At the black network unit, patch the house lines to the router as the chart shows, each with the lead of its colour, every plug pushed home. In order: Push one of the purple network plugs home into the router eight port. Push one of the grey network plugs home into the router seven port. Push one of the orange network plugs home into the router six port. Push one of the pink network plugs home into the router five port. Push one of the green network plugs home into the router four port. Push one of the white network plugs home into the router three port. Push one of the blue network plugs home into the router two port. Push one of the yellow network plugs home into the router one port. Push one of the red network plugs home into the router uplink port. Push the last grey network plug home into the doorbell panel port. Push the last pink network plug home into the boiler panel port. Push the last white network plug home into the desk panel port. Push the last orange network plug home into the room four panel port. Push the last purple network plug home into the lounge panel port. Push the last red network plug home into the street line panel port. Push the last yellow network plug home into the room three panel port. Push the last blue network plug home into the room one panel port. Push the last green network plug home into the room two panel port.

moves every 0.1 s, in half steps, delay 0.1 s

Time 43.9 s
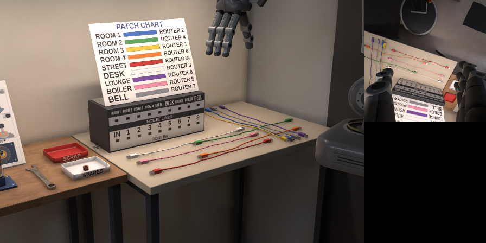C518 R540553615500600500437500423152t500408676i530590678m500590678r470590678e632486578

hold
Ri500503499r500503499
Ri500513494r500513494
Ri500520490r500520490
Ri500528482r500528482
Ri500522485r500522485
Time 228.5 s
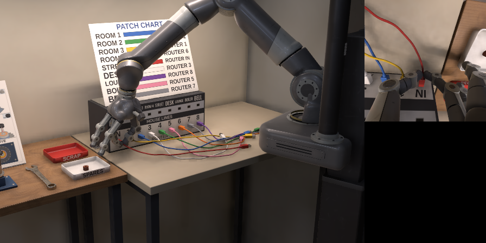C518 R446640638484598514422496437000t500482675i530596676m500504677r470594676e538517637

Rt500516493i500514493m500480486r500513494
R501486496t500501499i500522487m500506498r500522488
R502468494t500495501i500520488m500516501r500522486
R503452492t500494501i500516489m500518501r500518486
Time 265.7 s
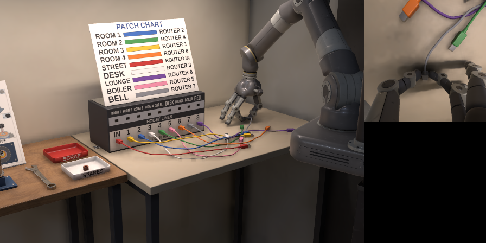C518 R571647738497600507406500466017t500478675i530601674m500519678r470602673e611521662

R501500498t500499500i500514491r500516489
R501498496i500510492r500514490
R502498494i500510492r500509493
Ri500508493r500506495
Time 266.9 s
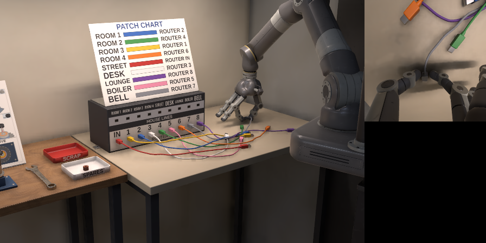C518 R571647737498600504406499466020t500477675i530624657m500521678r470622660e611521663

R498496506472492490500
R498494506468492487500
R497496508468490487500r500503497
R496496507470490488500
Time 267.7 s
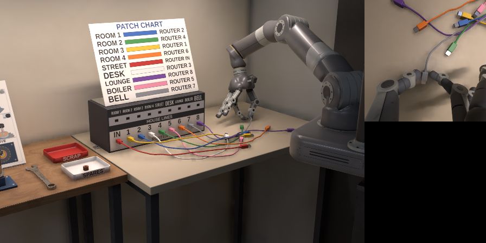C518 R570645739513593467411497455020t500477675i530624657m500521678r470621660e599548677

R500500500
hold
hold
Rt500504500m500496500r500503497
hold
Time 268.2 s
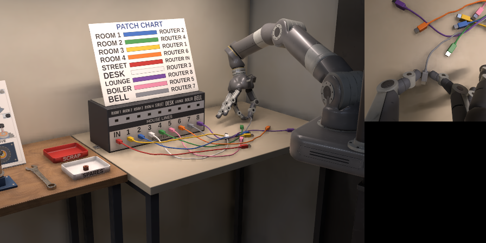C518 R570645739515592464411497455020t500477675i530624657m500521678r470621660e597551677

Rm500496500
Rt500504500m500495500
Rt500504500
Rt500501500m500497499
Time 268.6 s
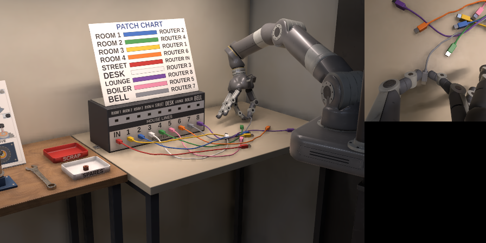C518 R570645739515592464411497455012t500481676i530624657m500517678r470620661e597551677

Rt500505498i500495504m500491496r500501499
Rt500509496i500493506m500484493r500497502
Rt500511495i500493506m500484493r500494505
Rt500512495i500492506m500483493r500493505
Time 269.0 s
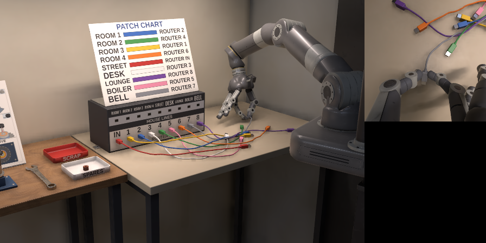C518 R570645739515592464411497455010t500482676i530620661m500515677r470616664e597551677

R502496501504500501500t500511496i500492506r500495503
R503488499509498503500i500492506r500496503
R503478497518498508500i500492505r500494504
R501472496527496513500i500492505r500493504
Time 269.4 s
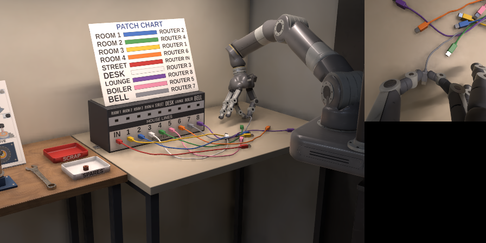C518 R570643739514594469411498454009t500482675i530611668m500515677r470610669e599547676

R501470496527496513500i500492505r500497502
R499472496523498512500i500492505r500498501
R499482497516498510500i500492504r500497502
R501492498507498504500r500498501
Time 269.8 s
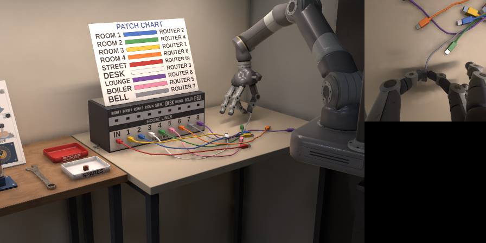C518 R570638739505599488413499452009t500482675i530602673m500515677r470605672e607529668

R502498501502500501500r500498501
Ri500497501
Rr500498501
R499496496t500515494i500499500m500478490r500499500
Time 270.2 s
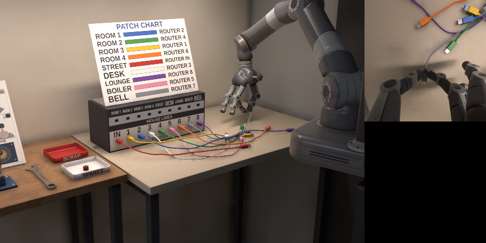C518 R570637739505599489413499451009t500482675i530596676m500515677r470602673e608526666

R498484487502498501500t500523489i500502499m500466482
R493472472504496501500t500525488i500501500m500464480r500499500
R486466447504494501500m500463480r500497501
R476470428506492502500i500498501r500496502
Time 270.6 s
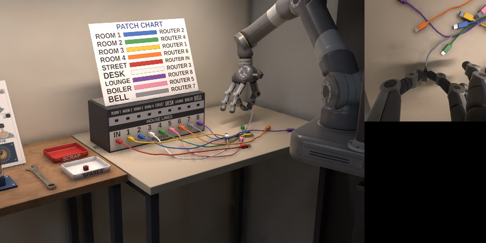C518 R569633734504600492414499450008t500483675i530597675m500514677r470601674e609522663

R465474416506490502500r500495502
R459476410506490502500
R452480410506492502500
R449482415506492502500
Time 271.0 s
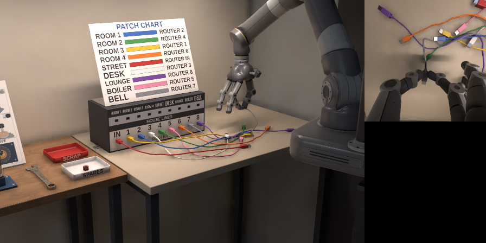C518 R561627716503600497417501444008t500483675i530595676m500514677r470595676e609509650

R441482419505492504500
R436484421505492504500
R431484428505490504500
R424484436505490504500
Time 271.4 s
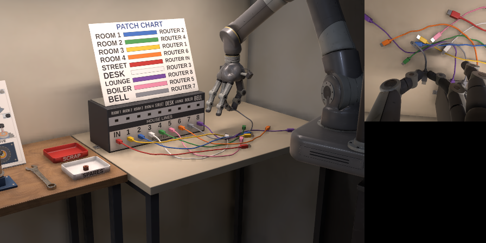C518 R547624698501600502421502438008t500483675i530595676m500514677r470595676e606502638

R422486450505490504500
R422488467505492504500
R432492488503494503500e478510509
R446494503503496503500e482514517
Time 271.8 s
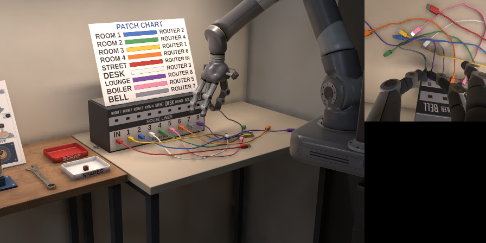C518 R530621689498600507426503433008t500483675i530595676m500514677r470595676e600500634

R464498513
R476498515
R487498514
R492498510
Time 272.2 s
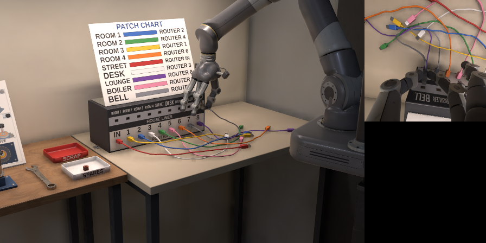C518 R523620691497600508426503433008t500483675i530595676m500514677r470595676e597503637

R499500504
R499500502
hold
hold
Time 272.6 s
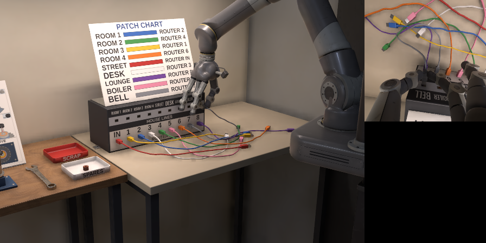C518 R522620692497600508426503433008t500483675i530595676m500514677r470595676e596504638

hold
hold
hold
hold
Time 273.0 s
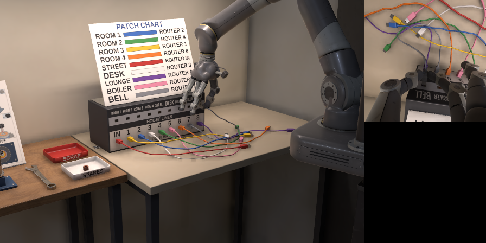C518 R522620693497600508426503433008t500483675i530595676m500514677r470595676e596504638

hold
hold
hold
R497500501499502497500
R495500503497506497500
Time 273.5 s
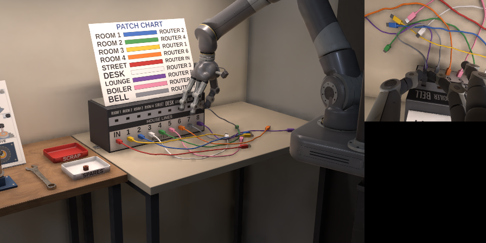C518 R522620693497600508426503433008t500483675i530595676m500514677r470595676e596504638

R494500504
R496500505
R496498505
R496500505
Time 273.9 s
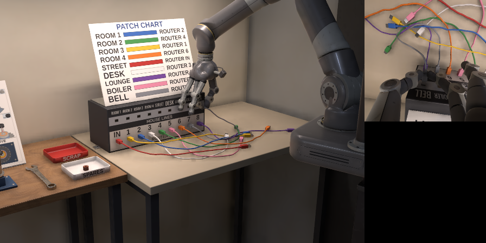C518 R521620693499600506425503434008t500483675i530595676m500514677r470595676e595505639

R498500506502498501500
R497500508503496503500
R494502511503494503500
R494502511503496503500
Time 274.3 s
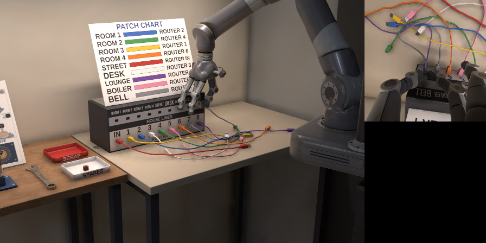C518 R521620694498600507425503434008t500483675i530595676m500514677r470595676e595505640

R492500510
R500500500498502499500
hold
hold
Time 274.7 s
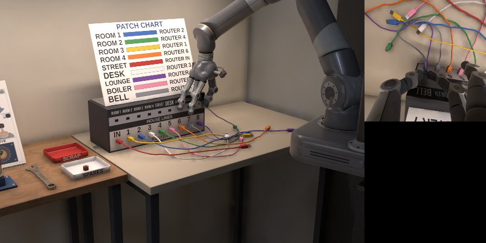C518 R521620695497600508426503433008t500483675i530595676m500514677r470595676e595505640

hold
hold
hold
R499502502502498501500t500526487m500463479r500499500
R499502504504498501500t500526486m500462478
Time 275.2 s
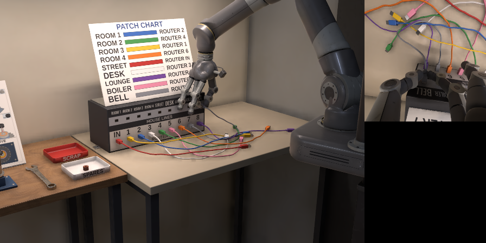C518 R521620695497600507426503433008t500483675i530595676m500514677r470595676e595505640

R496502507
R495502509
hold
hold
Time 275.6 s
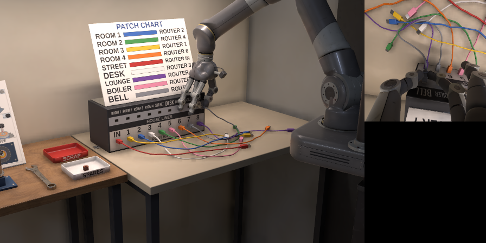C518 R521620695497600509426504432008t500484675i530595676m500514677r470594676e595505640

R499502502500500500500
hold
hold
hold
R500500500
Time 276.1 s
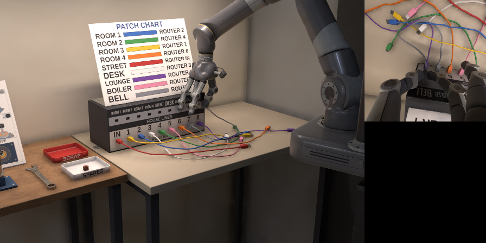C518 R521620695497600509426504432008t500484675i530595676m500514677r470594676e595505639

hold
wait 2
R497500503502500501500t500518492m500471486
R496500507503498503500t500505498m500491497
R496500507503498503500t500499500m500501500
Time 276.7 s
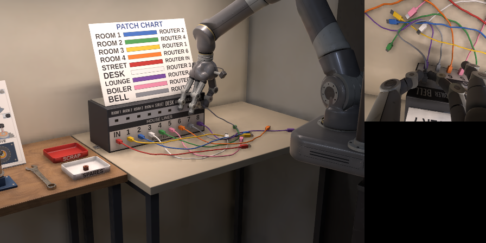C518 R521620695497600509426504432008t500483675i530595676m500515678r470594676e595505639

R499502504503500503500t500498500m500502500
R504504493503504510500t500497500m500502500
R511506479504508514500
R515504474504508514500i500502499m500502500r500502499
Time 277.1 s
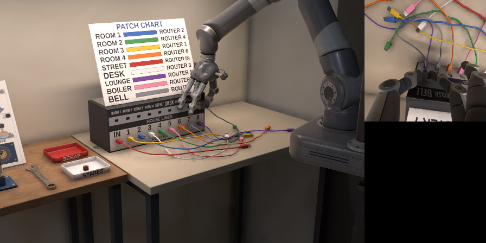C518 R521621694492599512425502434014t500480675i530595676m500517678r470594676e597503638

R513504475502506513500t500499501i500530481m500496500r500531481
R507502485m500495500
R506500496
R500500500499500502500m500495500
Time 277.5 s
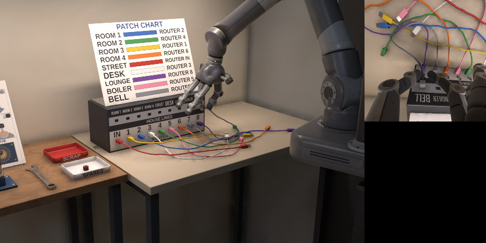C518 R523621690485598514423497436013t500479676i530620661m500515678r470620661e601499633

Rm500495500
R499500502500500500500m500495500
R497500503m500495500
Rm500495500
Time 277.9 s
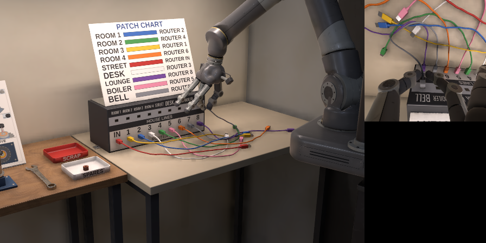C518 R523621690484598514423496437008t500478676i530624657m500509678r470625657e602499633

Rm500495500
Rt500504499m500496498
Rt500514495i500498502m500483491r500497502
R500500500t500506500i500500499m500498500r500500499
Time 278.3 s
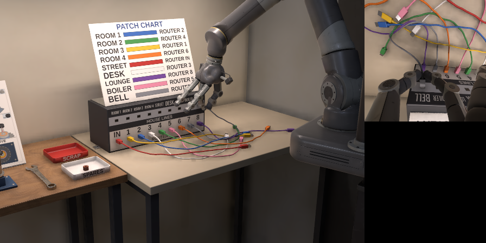C518 R523621690484598514423497437002t500479676i530624657m500505678r470625657e601500633

R498500499t500502499m500498499r500501499
R494500498t500512495i500499501m500483491r500498502
R492500497t500522490i500497503m500469481r500495505
R492500497t500527487i500494505m500462475r500493506
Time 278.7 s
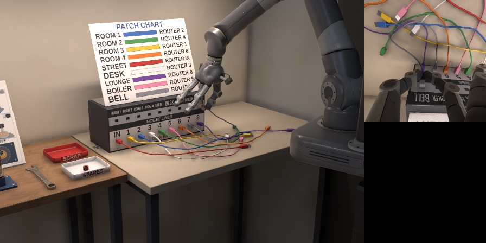C518 R522622690484598514423497437001t500481676i530620661m500504678r470623658e601500633

R493498502t500530485i500492506m500458471r500492506
R494498506t500532483i500492506m500455467r500492506
R492498512t500533482i500494505m500453464r500492506
R489498515i500494504r500492505
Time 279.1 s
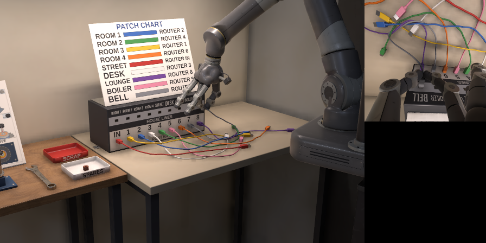C518 R521622690485598513423497437000t500482675i530612667m500504678r470614666e600500634

R487500521r500492505
R485500525i500498501r500492505
R482498528r500492505
R481498532i500504497r500492504
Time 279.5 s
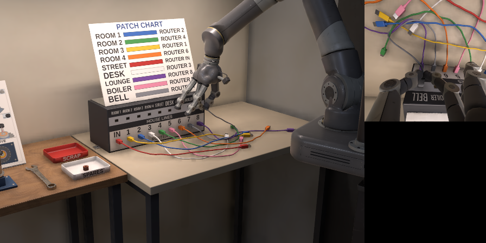C518 R521622690485598512422496437000t500482675i530603673m500504677r470605672e599501635

R487500519r500496502
R496500505r500497501
R501500498r500497501
R504500493
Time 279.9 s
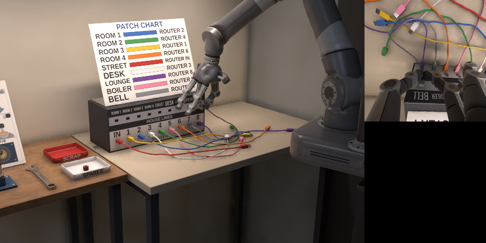C518 R521621691485598513423497437000t500482675i530602674m500504677r470598675e600501635

R504500493r500497501
R504500495
hold
hold
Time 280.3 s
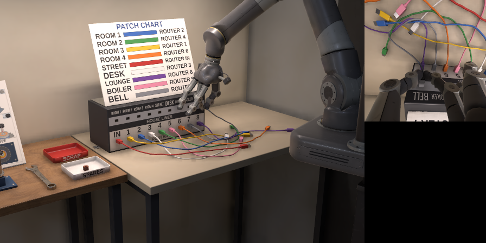C518 R521621690484598514423497436000t500482675i530602674m500504677r470595676e600500633

hold
hold
Ri500503498
R504496493t500528486m500461472r500505498
R513488486499508497500t500513494i500512492m500485489r500515492
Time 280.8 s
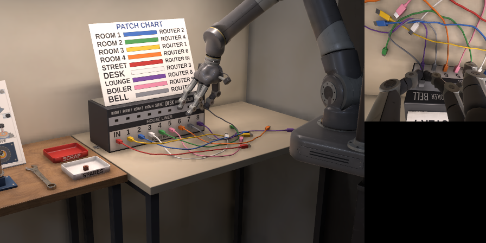C518 R521621690484598514423497436000t500482675i530601674m500504677r470595676e600500633

R528482474497516497500t500499499i500521485m500511499r500522487
R556492460495530496500t500495501i500519486m500517501
R581504455494544494500t500492502m500521503r500516489
R584526463492550493500t500494501i500505496m500512502r500511491
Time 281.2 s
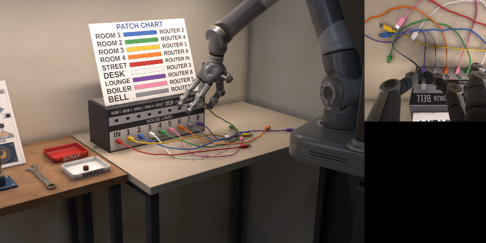C518 R527619686487598514416497447003t500483674i530615665m500509676r470614666e603497627

R584544469492550493500i500505496
R584550469492548493500t500499500
R580550470491546495500i500505496r500503497
R562548479492538497500i500505495r500503497
